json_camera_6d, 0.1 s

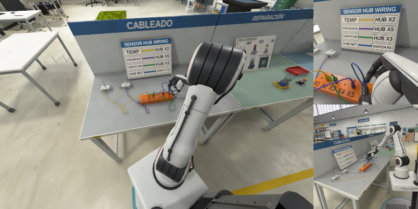R 95 -101 841, -58 61 54, -20 -75 63, 2, tips 25 50 154, 26 82 157, 9 64 89, -14 61 79, -31 60 72. Base. Camera 659, 0 -64 -77
{"arm": {"position": [0.095, -0.101, 0.841], "rotation": [-0.787, -0.259, -0.560, -0.204, -0.747, 0.632], "gripper": 0.002, "thumb": [0.025, 0.050, 0.154], "index": [0.026, 0.082, 0.157], "middle": [0.009, 0.064, 0.089], "ring": [-0.014, 0.061, 0.079], "little": [-0.031, 0.060, 0.072]}, "base": [0.000, 0.000, 0.000]}

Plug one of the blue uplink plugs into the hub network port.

{"arm": {"position": [0.095, -0.100, 0.846], "rotation": [-0.785, -0.271, -0.557, -0.178, -0.763, 0.622], "gripper": 0.000, "thumb": [0.026, 0.057, 0.151], "index": [0.027, 0.076, 0.154], "middle": [0.009, 0.064, 0.089], "ring": [-0.014, 0.062, 0.079], "little": [-0.030, 0.059, 0.072]}, "base": [0.000, 0.000, 0.000]}
